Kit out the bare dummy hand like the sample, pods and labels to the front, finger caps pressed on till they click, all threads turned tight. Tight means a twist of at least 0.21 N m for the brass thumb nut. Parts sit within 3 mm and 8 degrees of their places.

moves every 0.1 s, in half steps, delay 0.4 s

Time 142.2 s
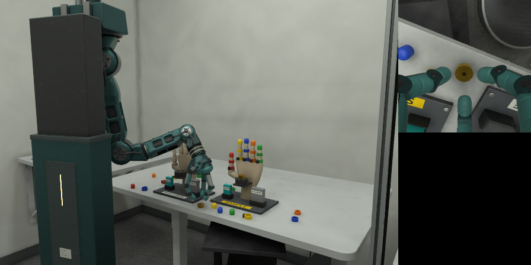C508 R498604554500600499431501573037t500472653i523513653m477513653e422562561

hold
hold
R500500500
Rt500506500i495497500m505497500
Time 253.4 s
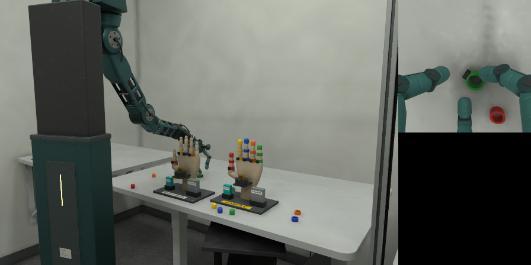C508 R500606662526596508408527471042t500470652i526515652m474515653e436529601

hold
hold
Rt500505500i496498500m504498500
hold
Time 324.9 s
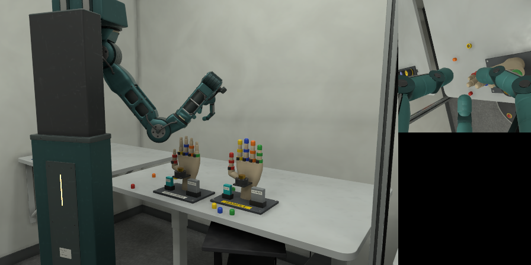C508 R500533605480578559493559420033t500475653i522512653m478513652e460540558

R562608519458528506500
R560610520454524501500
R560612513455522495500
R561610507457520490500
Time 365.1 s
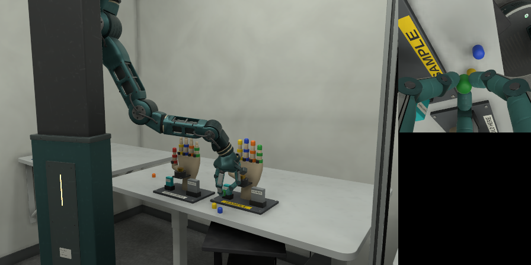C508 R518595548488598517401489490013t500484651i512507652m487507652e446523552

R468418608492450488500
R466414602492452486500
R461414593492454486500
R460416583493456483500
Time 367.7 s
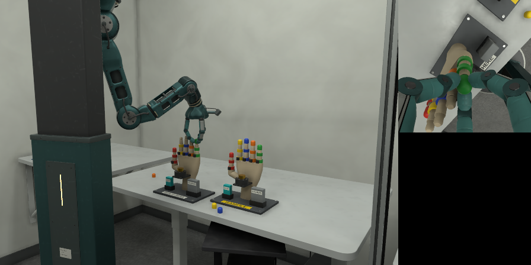C508 R495557597500600501444500417011t500486651i512507651m488507651e428529566

R500528500
hold
R500526500
hold
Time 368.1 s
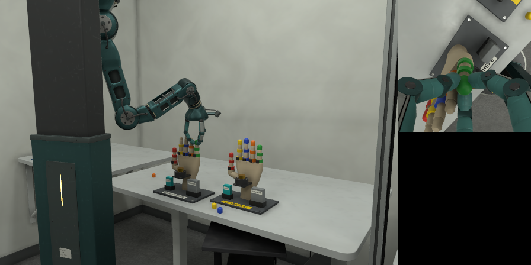C508 R495558597501600501445501417011t500486651i512507651m488507651e428529566

hold
R500516500
R500508500t500518489i476486483m524486483
R500504500t500507497i491495496m509495496
R500500500t500499500i499500500m500500501
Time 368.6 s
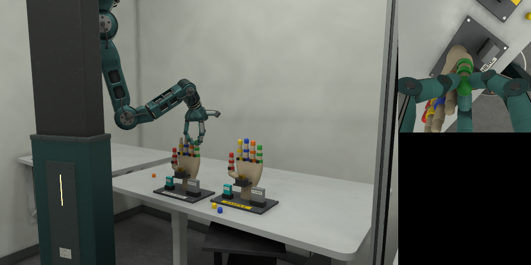C508 R495559597501600501445501417011t500486650i512507650m488507650e427529565

R500500500i501500500m499500500
hold
hold
Rm501499499
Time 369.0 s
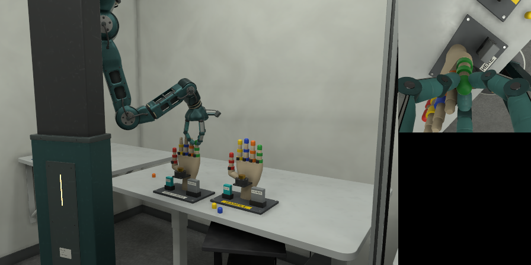C508 R495558597500600500445500417013t500485651i512507651m487507651e428529566

Ri498499499
Rm502499499
hold
Rt500502499i498499499
Rm502499499
Ri497498499m503498499
R500498500
R500488500t500502499
R500474500t500499499i499500499m500500499
R501458502t500499499i500500498m499500499
R500452500t500498499i501501498
R504470493501504502500t500497501i505503501m496502501
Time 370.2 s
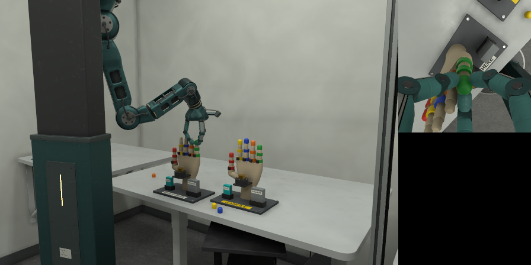C508 R495558597500600500445500417015t500484651i513508651m486508651e428529566

R509494481501512504500t500496502i505503502m495503501
R517526466501522504500i505503502m496503501
R521550452503528503500t500497501m497502501
R525572438504536505500t500498501i502501501
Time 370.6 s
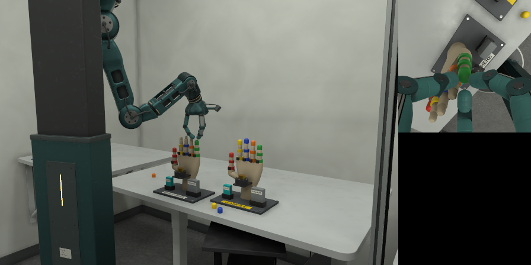C508 R495551597500600500445500417016t500482650i513508650m486508650e431528567

R528584427502542506500
R530594420499546504500
R531598415496546501500
R528598414496544499500
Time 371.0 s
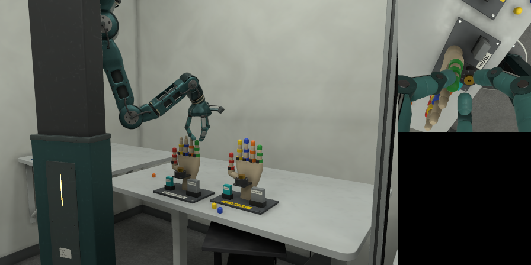C508 R498555591498600501434500425026t500478652i519511652m481511651e431528565

R525598415496544499500
R523594416494542495500
R523588422494540493500
R521576437493530492500
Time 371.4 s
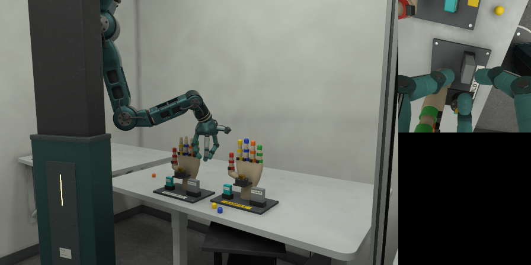C508 R504573575494600503414497449029t500477652i520511652m481511652e428529561

R516562456494520493500
R509544474496512495500
R503528489
R501514498
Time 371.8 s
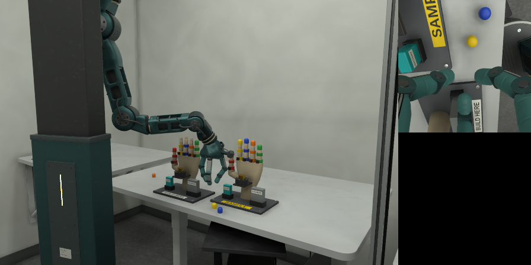C508 R509592558496600502403497477029t500477652i520511652m480511652e428529559

hold
hold
hold
R498510501
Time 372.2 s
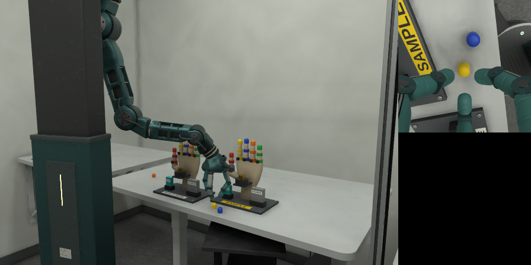C508 R511603552499600500401499487029t500477652i520511652m480511652e430528558

R499522502
R501534502
R502536501499500498500
R501530502
R500520500
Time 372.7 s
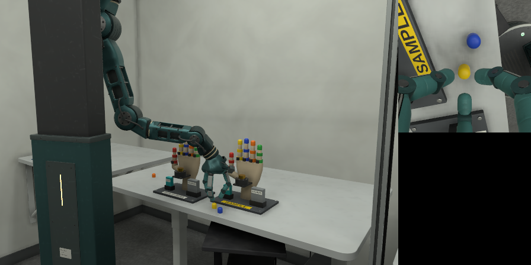C508 R511604552500600500401500487029t500477652i520511652m480511652e431528558

R500510500
hold
hold
Rt500503500i498499500m501499501
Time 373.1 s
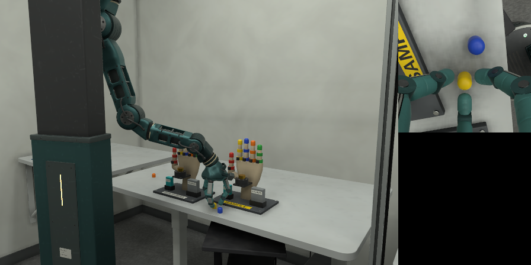C508 R511611552500600499401500487029t500477652i520511652m480511652e433528558

Rt500505500i496498500m503498501
Rt500505500m504498500
Rt500505500i496498500m505497500
Rt500505500i496498500m505497500
Rt500505500i496498500m504497500
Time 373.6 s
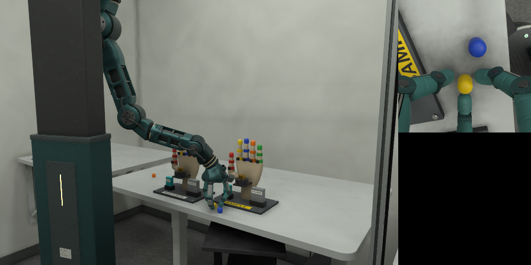C508 R511612552501600499401501487028t500478652i519511652m480511652e434527557

Rt500501500i498499500m501500500
Rt500504498i495497497m506497497
Rt500508496i490494494m511494494
Rt500511494i486492492m515491491
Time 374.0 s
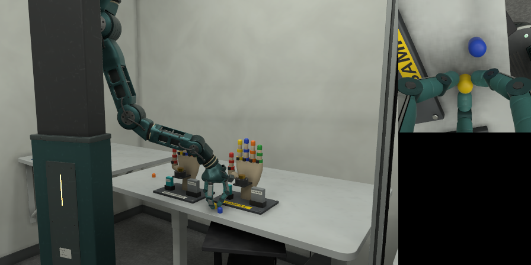C508 R511612552501600499401501487017t500484653i515509652m485509653e434527557

Ri487493493m514492492
hold
hold
R500490500
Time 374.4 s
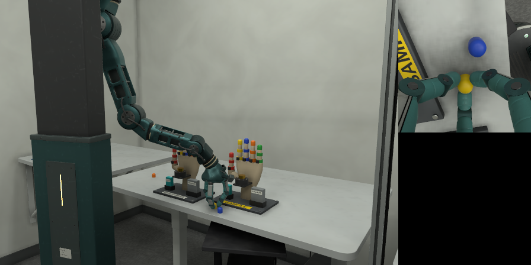C508 R511612552501600499401500487014t500485653i514508652m486508653e434528557

R499478502
R498456507501498504500
R496436516502496508500
R492412530503490511500
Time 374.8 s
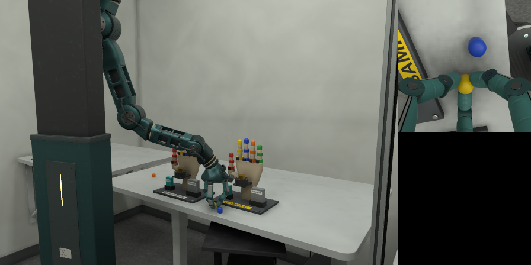C508 R511612552501600499401500487013t500486652i513508652m487508652e434527557

R484396543504486513500
R480386552503482511500
R476384557502480506500
R475384562500478500500
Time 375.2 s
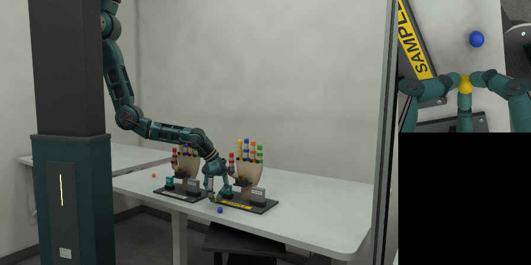C508 R511603554498600500401498485013t500486652i513508652m487508652e431528558

R473386564499478496500
R471392569498476494500
R465400577500474494500
R456416589500470494500
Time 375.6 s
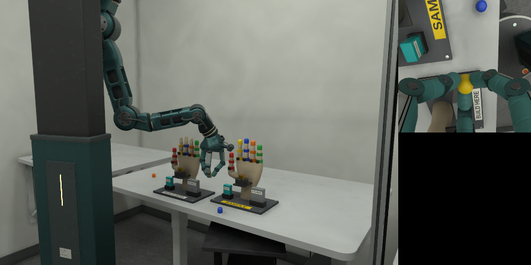C508 R507581563492600501404493474013t500486652i513508652m487508652e429529560

R448432599501466496500
R440450606501462498500
R436466605501460498500
R435482595502462499500
